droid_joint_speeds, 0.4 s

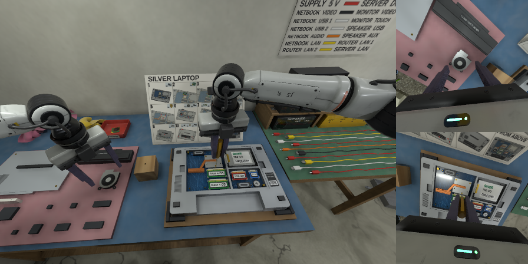R joints 92 24 -91 97 -89 89 -116, 449 -68 934, 0 0 -100, 15 -99 0, 17. L joints 95 68 -103 115 -92 81 -85, 404 318 889, 0 0 -100, 75 -67 0, 82. Torso joints 365. Base. Head 0 45. Camera 151 0 1336, 71 0 -71, 0 -100 0

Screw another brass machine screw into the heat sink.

[-0.04, 0.00, 0.02, 0.00, -0.03, 0.00, -1.92, 1.00, 0.00, 0.00, 0.00, 0.00, 0.00, 0.00, 0.00, 0.36, 0.000, 0.000, 0.000, 0.000, 0.00, 0.00]
